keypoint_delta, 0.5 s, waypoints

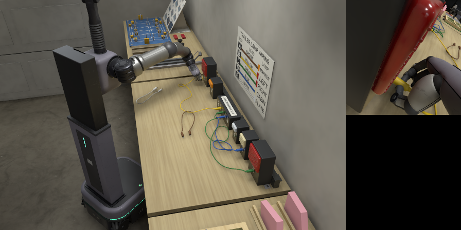R 144 996 1753, 36 93 7, 19 0 -98, 1, tips 16 29 89, 16 47 91, 5 38 53, -9 36 47. Base. Camera 1845, -2 59 81, 100 4 0

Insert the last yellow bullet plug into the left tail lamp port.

R514499503500501496499501505t503517491i504484489m500500499r500501499 B500500500
